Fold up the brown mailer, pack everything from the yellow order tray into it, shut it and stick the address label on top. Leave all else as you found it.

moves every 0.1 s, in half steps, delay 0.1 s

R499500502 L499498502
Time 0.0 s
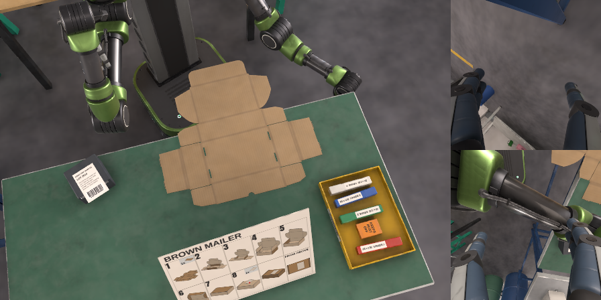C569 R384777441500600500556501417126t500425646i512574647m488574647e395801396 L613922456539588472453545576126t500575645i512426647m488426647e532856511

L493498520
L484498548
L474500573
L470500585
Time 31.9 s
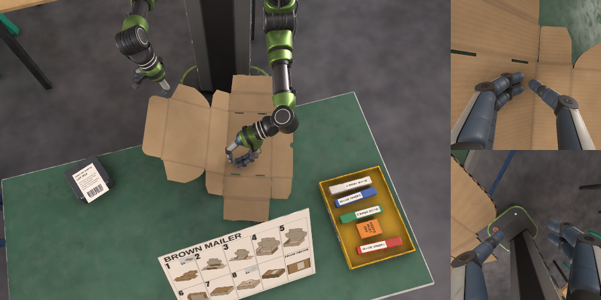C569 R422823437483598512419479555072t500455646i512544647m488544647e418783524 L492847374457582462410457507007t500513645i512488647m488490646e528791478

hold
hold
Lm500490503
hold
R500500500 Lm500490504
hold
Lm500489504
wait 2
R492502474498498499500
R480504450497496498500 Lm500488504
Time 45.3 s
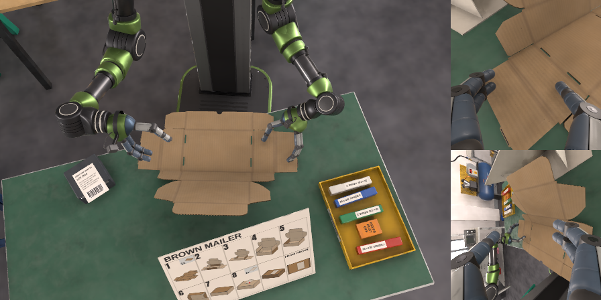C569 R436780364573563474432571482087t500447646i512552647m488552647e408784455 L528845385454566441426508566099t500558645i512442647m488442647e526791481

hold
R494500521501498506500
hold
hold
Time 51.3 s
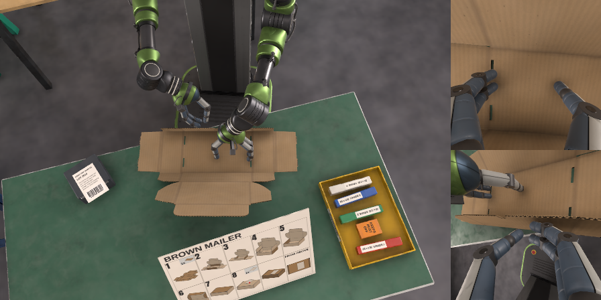C569 R463836410540580455408536483010t500487645i512516648m488512647e415787514 L490848380503596472400503501093t500556646i512446647m488446646e528791478

R471462541510528490500i500502501
R466458525521534489500i500495498 Lt500500499
R464454518527538488500i500493498
R465456513528538489500
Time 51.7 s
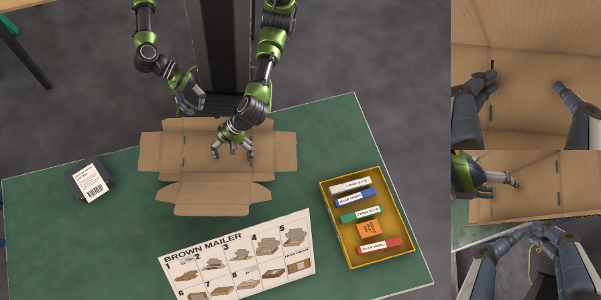C569 R458829418537580452409542499010t500487645i512517648m488512647e414781528 L490848380503596472400504501093t500556645i512446647m488446647e528791478

R474468511522526491500i500496499 Lm500502501
Ri500498499 L503520502500502503500t500500501
hold
hold
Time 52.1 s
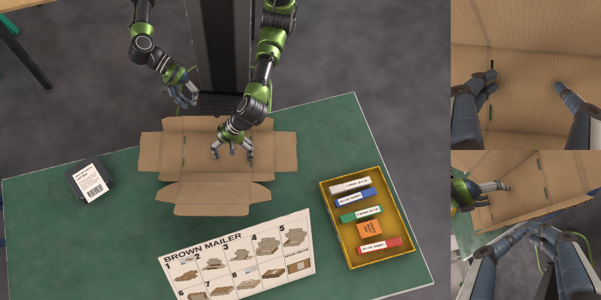C569 R454825419535583457412545516007t500487645i512512647m488512647e416779532 L490848380503596472400504501093t500556645i512446647m488446647e528791478

hold
Lt500499501
hold
R501500496
R500502493
R502502491
hold
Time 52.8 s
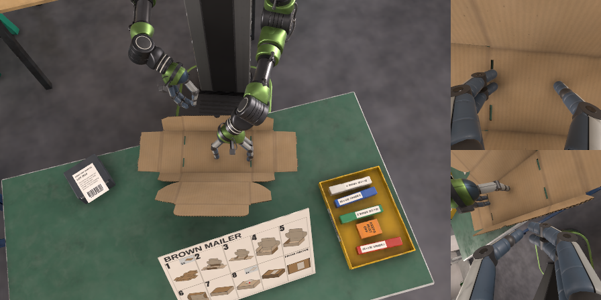C569 R454825419535583457412545516007t500487645i512512647m488512647e417779532 L490848380503596472400503501093t500556646i512446647m488446647e528791478

R501502496
Lm500503501
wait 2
R500500497500504500500t500494500i500506500m500506500 L503506515498516503500t500499500
R496500495503504500500t500485500i500514500m500514500 L503490525494532508500m500503501
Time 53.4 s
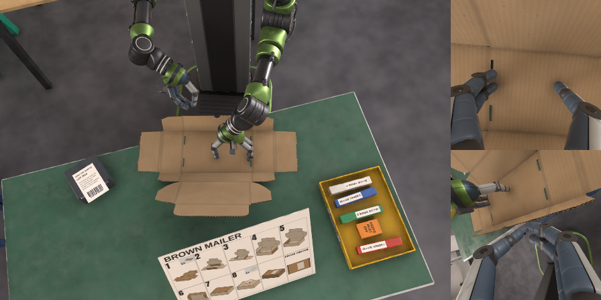C569 R454825419535583457412545516007t500487645i512512647m488512647e417780531 L490848380503596472400503501093t500556646i512446647m488446647e528791478

R495500496503506500500t500480500i500520500m500520500 L503476535492546511500
R495500496504506498500 L504460538489548514500
R494500498503506500500 L503452540486550515500m500499500
R493500500503506500500 L501450538488548513500t500501500m500498499
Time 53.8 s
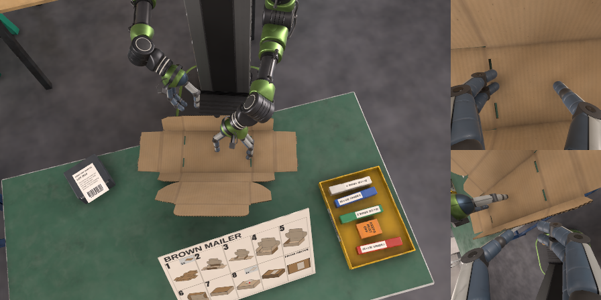C569 R453825418534584457413545519043t500469645i512529647m488529647e417780531 L490845384492595469402499522091t500555646i512446647m488448647e529791482

R491500498503506500500 L499452537488548513500
R494500498504506498500 L501452536489548512500
R495500496504506498500 L502454534489550512500m500499500
R494500495504506498500 L503454540489548512500
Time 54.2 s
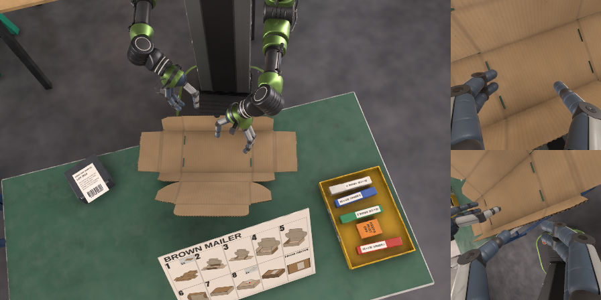C569 R452825417533584457414545523050t500466645i512533647m488533647e417780531 L489837390476591466412495547092t500555646i512446647m488446647e529790486

R488500493505512496500 L504462561491546508500
R479498491508518496500 L507476583496540505500
R470498487515526494500 L507512583502534501500
R463498482518532493500 L507548563508528499500
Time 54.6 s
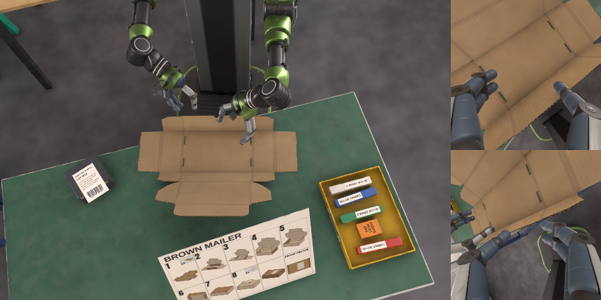C569 R450825416532585458416546530050t500466645i512533647m488533647e418780531 L490830399463587469428494569093t500556646i512446647m488446647e529790490

R460500480519534492500 L506572515511522498500
R461500478518534493500 L503578472516516499500
R463500479518532493500 L503570457516508499500
R463500479518534493500 L500558467516500499500
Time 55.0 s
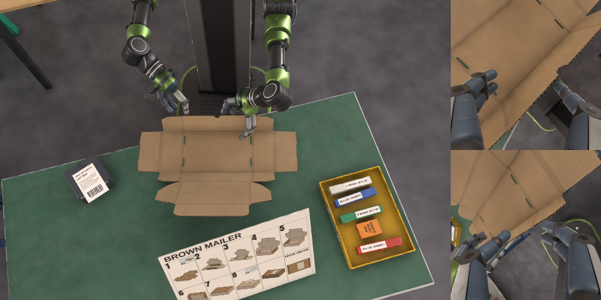C569 R444825413528588462425545549050t500466645i512533647m488533647e421781529 L491839405459589479438491578093t500556646i512446647m488446647e528790489

R465500481516532492500 L495538481511484498500
R469504484515528494500 L491518488506470499500
R477534490511520496500 L489514494503468500500t500499500
R486570492 L492512497503476502500m500498501
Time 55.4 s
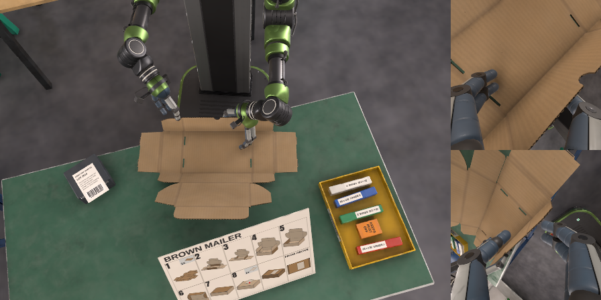C569 R437825410525590466439542567050t500466645i512533647m488533647e422782526 L490845399462590481432487572092t500556646i512446647m488447646e528790483

R494598491503506500500
R498604486 L500512500
R499576462502496501500 L502512501505496504500m500498502
R502542434506488502500
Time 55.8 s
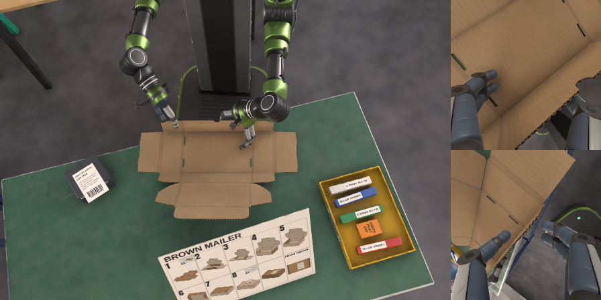C569 R436840408525591467442541570050t500466645i512533647m488533647e422784522 L489845399464590478427488568092t500556646i512446647m488447646e528790485

R511512413510476503500
R526500409516468505500
R539496419521462506500 Lm500497501
R548494434525460507500
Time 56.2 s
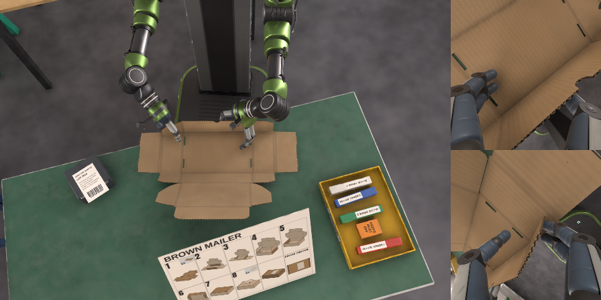C569 R437843397527593474434538565050t500466645i512534647m488533647e420788508 L489845399464590477427488567092t500556645i512446647m488447647e528790485

R552494449531458506500 Lt500498500
R553494463531458506500 Lm500496501
R558496476532458504500
R561496486530460503500
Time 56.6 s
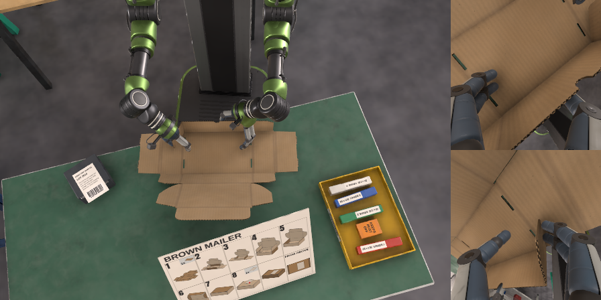C569 R446843388527596498417524551051t500466645i512533647m488535647e418790482 L489845399464591477427488567092t500555645i512446647m488447647e528790485

R564496498530460503500m500497499 Lm500496501
R565496507529460502500
R565496520527462501500m500497499 Lt500499500
R563496530521468499500m500497499 Lm500495501
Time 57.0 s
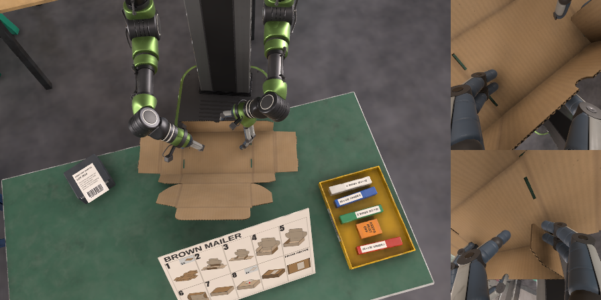C569 R455843387524596517408516536051t500466645i512533647m488534647e419789470 L489845399464591477427488567092t500555645i512446647m488447647e528790485

R560498543514480498500m500497500
R554500548
R535500537
R511500516500502500500 Lm500494500
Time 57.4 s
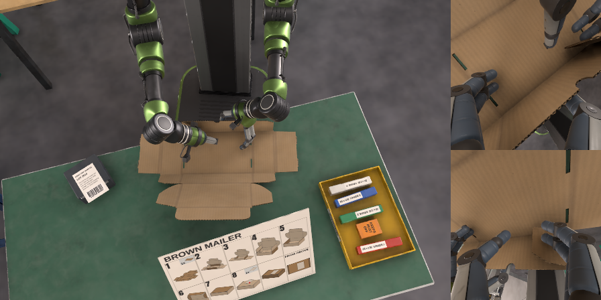C569 R466842394521593530404514524050t500466645i512533647m488532646e422788467 L489845398464591477427488567092t500556645i512446647m488447647e528790485

R473500477497508500500
R442500448492514501500 Lm500494500
R424500445484524501500m500501500
R423500462476532499500 Lm500494500
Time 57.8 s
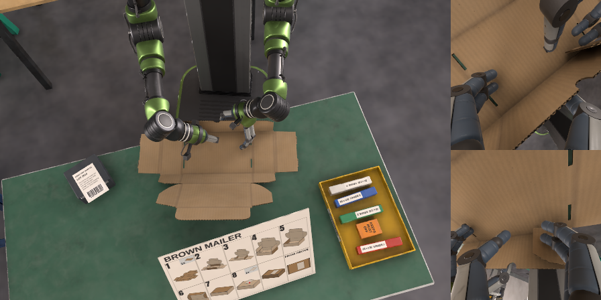C569 R463842392522594528405514527049t500466645i512533647m488531646e421788466 L489845399464591477427488567092t500555645i512446647m488447647e528790485

R431496482471534498500m500502500 Lm500493500
R438490493466530495500
R448474498462518491500 L500512503
R459460501456506489500 Lt500498501
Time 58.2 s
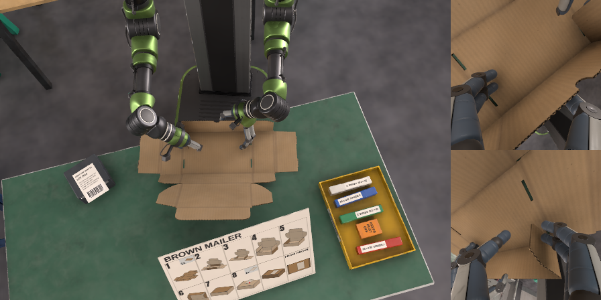C569 R451842387526596510411520541050t500466645i512533647m488532646e418790474 L489845399464591477427488567092t500555645i512446647m488446646e528790485

R465450503452496486500 Lm500493501
R469448504452494486500
R469448504452492484500
R469450501454490485500 Lt500499500
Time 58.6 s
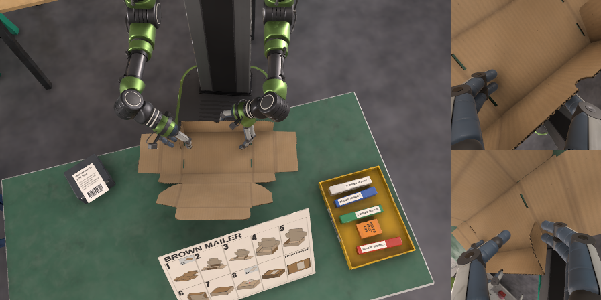C569 R445835387533593485414537535050t500466645i512533647m488533646e418791487 L489845399464591477427488567092t500555646i512446647m488446647e528790485

R462468491457482487500
R456488479462474494500
R450504467465466496500
R448510463468462499500
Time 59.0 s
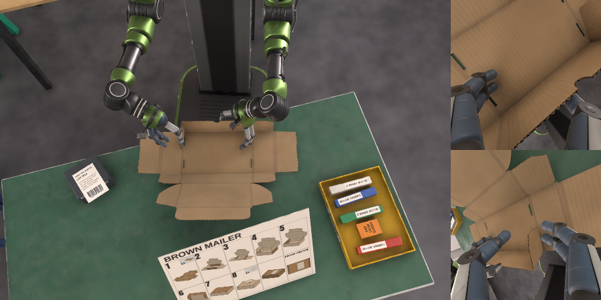C569 R439828385542584466415550516050t500466645i512533647m488533646e419790491 L489845399464590477427488567092t500555646i512446647m488446647e528790485

R446514462468460499500
R449514464470460500500 Lt500500499
R464510475479472501500 Lm500493500
R481504485489484502500
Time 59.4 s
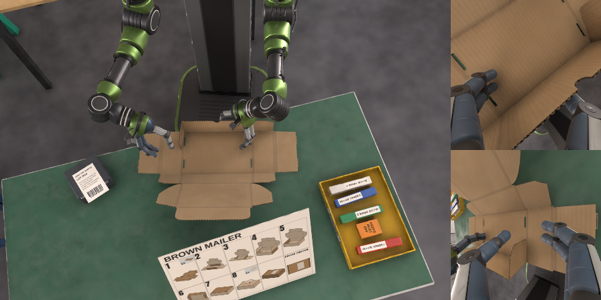C569 R429830379552576461415551485050t500466645i512533647m488533646e414790477 L489845399464591477427488567092t500555645i512446647m488446647e528790485

hold
Lm500493499
hold
Lt500500501
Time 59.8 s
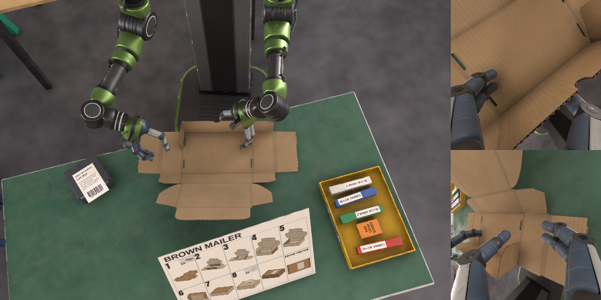C569 R428831377554575461416550479050t500466645i512533647m488533646e413790476 L489845399464591477427488567092t500555645i512446647m488446647e528790485

hold
hold
R503500502
Lt500499500
Lm500494501
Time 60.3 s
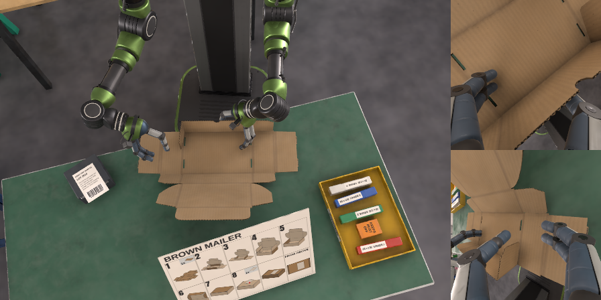C569 R428831377554575461416550480050t500466645i512533647m488533646e413790476 L489845399464591477427488567093t500556646i512446647m488446646e528790485

hold
Lt500499500
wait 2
R484504488490488500500
R469512469480476500500
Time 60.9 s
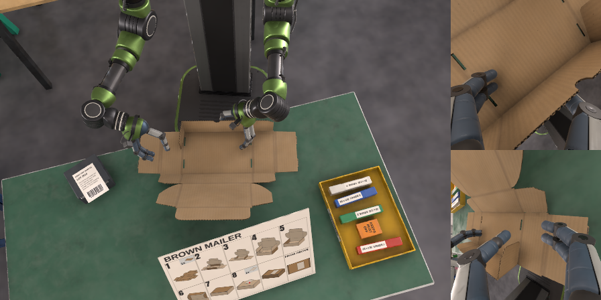C569 R428831378554575461416550479050t500466645i512533647m488533646e414790476 L489845399464591477427488567093t500556646i512446647m488446646e528790485

R467530435468466499500 Lt500498500
R479546406467464497500
R502556398467468497500
R527556412473476499500
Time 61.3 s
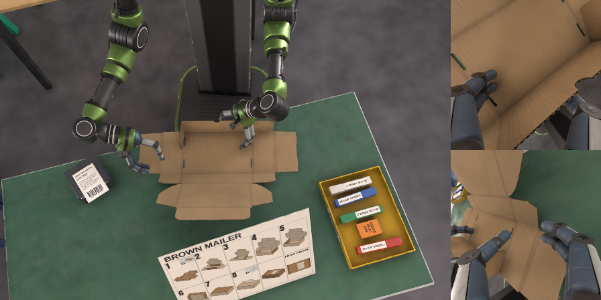C569 R423836367562567460422546457050t500466645i512533647m488533646e408787463 L489845399464591477427488567092t500555645i512446647m488446647e528790485

R560544450483484499500
R583530490492492501500
R573508533498500503500
R549488565499504504500
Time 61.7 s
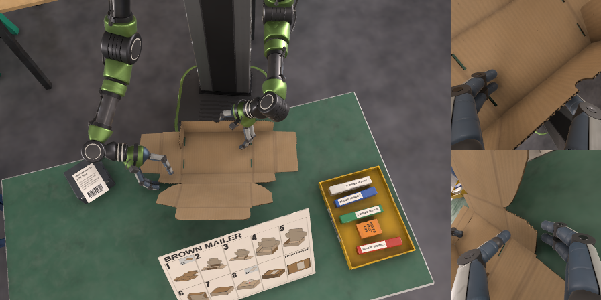C569 R434843360566563459427541446050t500466645i512533647m488533646e407782450 L489845399464591477427488567092t500555645i512446647m488446647e528790485

R535464582501508506500
R543448586501508506500
R569448571499508504500
R595456550498508503500
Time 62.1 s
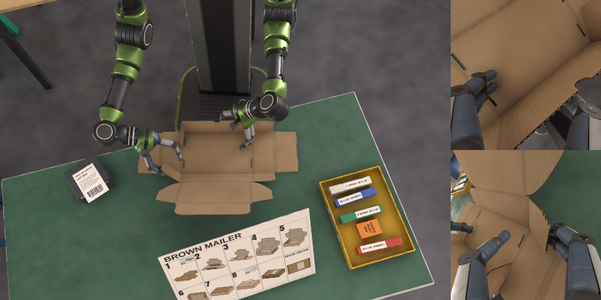C569 R441836372561566456423538449051t500466645i512534647m488534647e413789470 L489845399464591477427488567092t500555645i512446647m488446647e528790485

R615478520498508503500
R620498494498508503500
R601520474
R573532460497502500500i500497500
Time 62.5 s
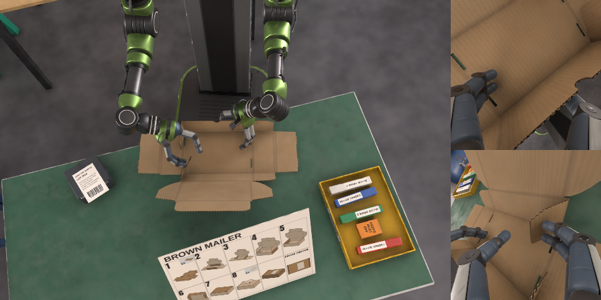C569 R459835374558567453420536452051t500466645i512535647m488533646e417790476 L489845399464591477427488567092t500555645i512446647m488446647e528790485

R546536460
R527528471
R500504497
R471478525
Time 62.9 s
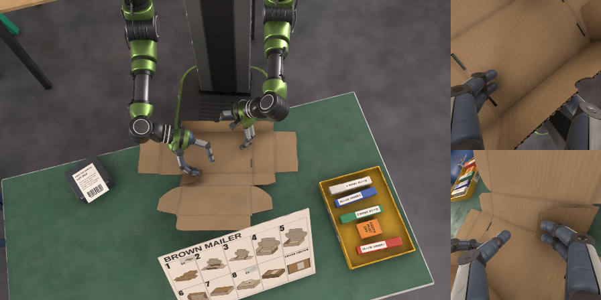C569 R465839368558566452420536452050t500466645i512532647m488533646e418789471 L489845399464591477427488567092t500555645i512446647m488446647e528790485

R437462543501498498500i500501500
R412460549502498497500
R396468547512500494500
R390476549522504491500
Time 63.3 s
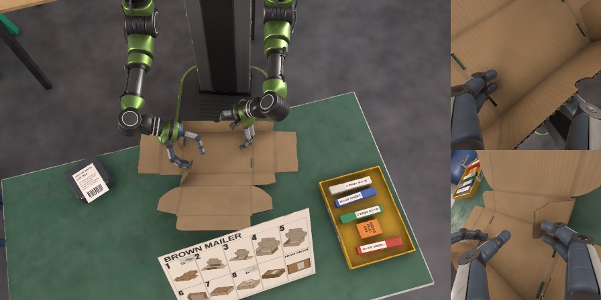C569 R453833376559566454421538452050t500466645i512533647m488533646e416790477 L489845399464591477427488567092t500555645i512446647m488446647e528790485

R388482551533510490500
R394484553538514489500
R425490539530512490500
R460494523
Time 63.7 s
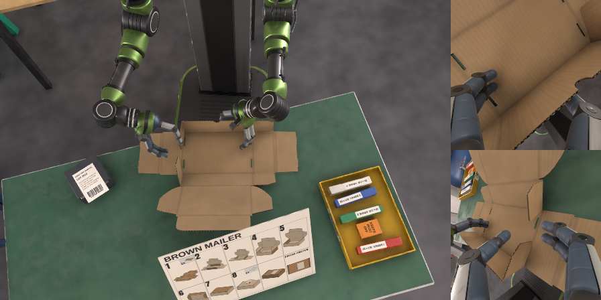C569 R435831384561570462421550465050t500466645i512533647m488533646e415790480 L489845399464591477427488567092t500555645i512446647m488446647e528790485

hold
hold
R500500500502500501500
hold
hold
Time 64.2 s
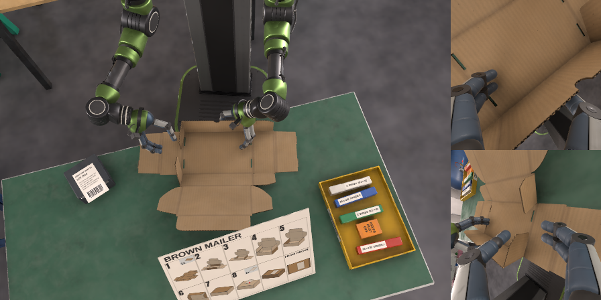C569 R434830385561570464421552468050t500466645i512533647m488533646e415790480 L489845399464591477427488567092t500555645i512446647m488446647e528790485

R480498510513508500500
R460498520527516498500
R443496529537524498500
R437496533542526497500 Lt500499501
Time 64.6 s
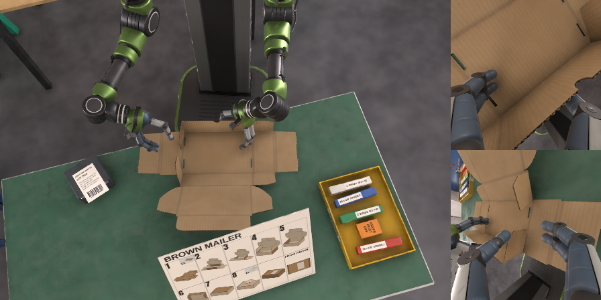C569 R428830388559574468420556479050t500466645i512533647m488533646e415790481 L489845399464591477427488567092t500555645i512446647m488446647e528790485

R437496533542526497500
R436500534542526497500
R435518539534522498500 L502514501505496504500t500499500
R435538546526516499500 L500514500505494504500t500500499m500497500
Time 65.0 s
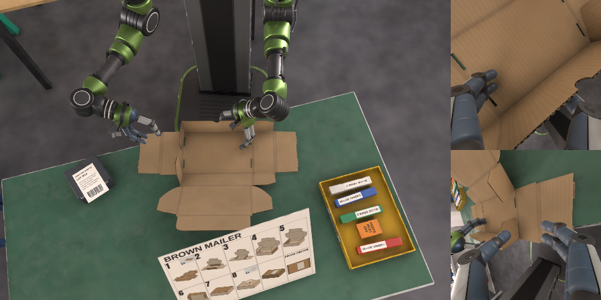C569 R418830393557579477419559504050t500466645i512533647m488533646e415790481 L489845399464591477426488567093t500555646i512446647m488446647e528790485

R438566551 L500514500505492504500t500497500i500503500m500503500
R448584551 L500514500505492504500t500493501i500506501m500506501
R475592536 Lt500494501m500505501
R505586519 L500512503t500495500i500504500m500505501
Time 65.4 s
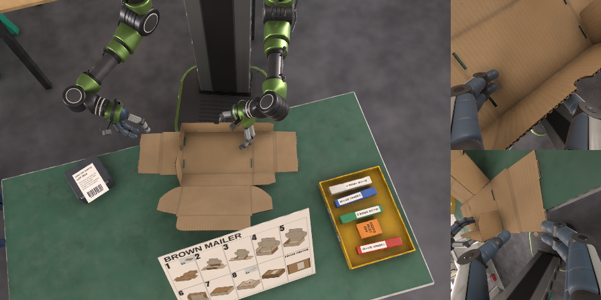C569 R409842401556580479420559511050t500466645i512533647m488533646e414790482 L489845398465591476424488564088t500554646i512450647m488447646e528790486

R538556506 Lt500497500i500501500m500504501
R556522500 Lt500498500i500499499m500503501
R551480499 Lt500499500i500498499
R535452497 Li500498500m500502501
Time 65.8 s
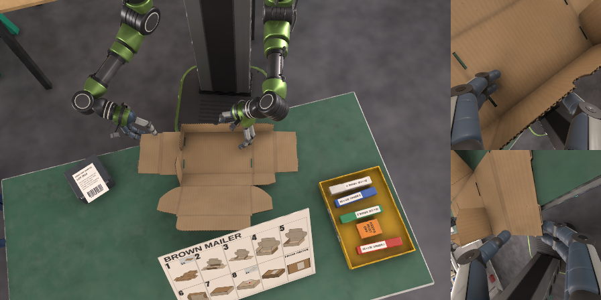C569 R415849402556580480420559511050t500466645i512533647m488533646e416791484 L489845398465591476424488564088t500554645i512451647m488447646e528790486

R523434490498502506500 Lt500499500i500498500
R522430484496502512500
R531420483 Lt500499500i500499500
R541412489
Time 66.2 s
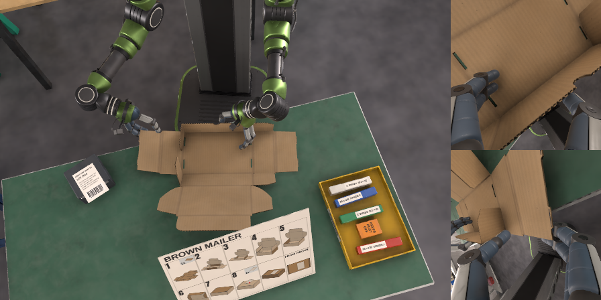C569 R419839400552582479417555511050t500466645i512534647m488533646e418791487 L489846398465591476424488564090t500555645i512449647m488447645e528790486

R553404493497500498500 Lt500500501
R565404497496500495500 L499510504504498505500
R580412501497498490500i500498500
R589422502497498490500i500499500m500498500 Lt500499500
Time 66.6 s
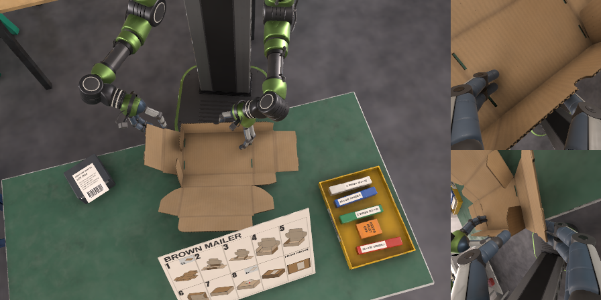C569 R429823399552582477417556510051t500466645i512533647m488535647e420790492 L489845398465591476424488564091t500555646i512449647m488446645e528790486

R599436502497498490500 Li500499500
R593450503497498490500m500497500
R547468501m500496500
R489486502499500492500
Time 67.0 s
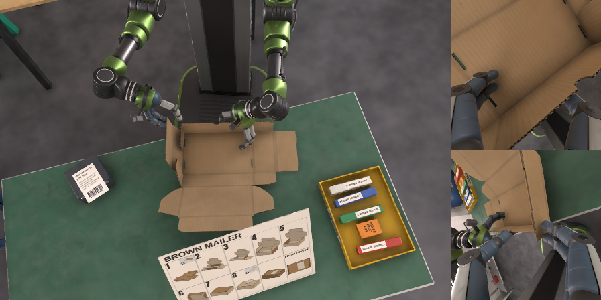C569 R442814399556580477420559509051t500466645i512533647m488535647e420790495 L489845398465590476424488564091t500555646i512448647m488446645e528790486

R427504500499500492500
R390518496496500492500m500497500
R373528486492502494500
R370536476487504498500
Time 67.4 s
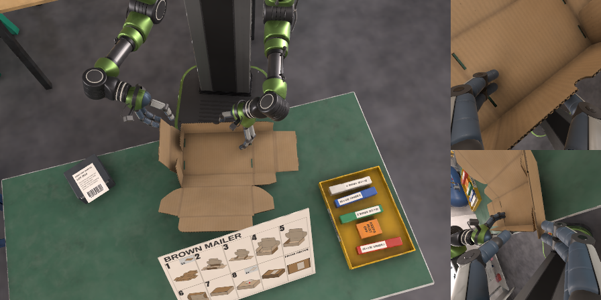C569 R429815398560576475423563507049t500466645i512533647m488532647e419790491 L489845398465590476424488564091t500555646i512448647m488446645e528790486

R370540469486504499500
R379540468484504501500m500501500
R411528478
R451516488493502502500m500502500
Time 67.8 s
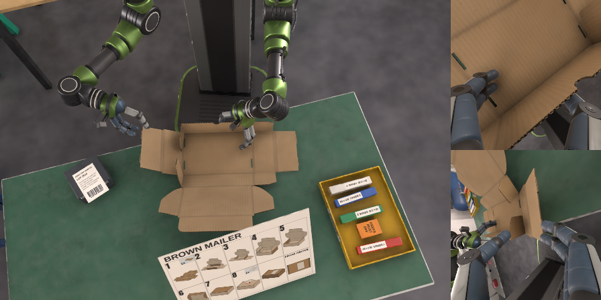C569 R409821393560573468424565504049t500466645i512533647m488532647e413790481 L489846398465590476424488564091t500555646i512448647m488446645e528790486

hold
L502512504
hold
hold
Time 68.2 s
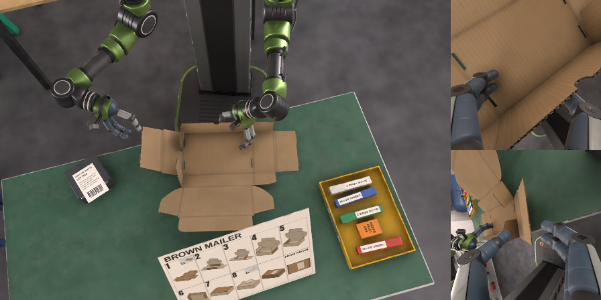C569 R407822393560573466423564503050t500466645i512533647m488533647e413790480 L489846398465590476424488564091t500555646i512448647m488446645e528790486

R481524483498500499500 L500510503505496504500
R463548467495500496500
R452568458494500495500 L499510502505494504500
R455574460494498495500
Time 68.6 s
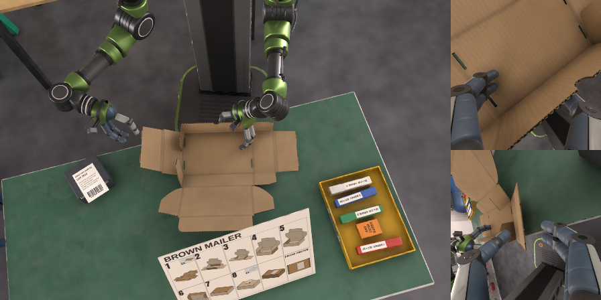C569 R403828389561571465425566502050t500466645i512533647m488533647e408789475 L489846398465591475423488563091t500556646i512448647m488447645e528790486

R472574474
R492570487497498498500
R525560497498500496500
R550542500498498493500
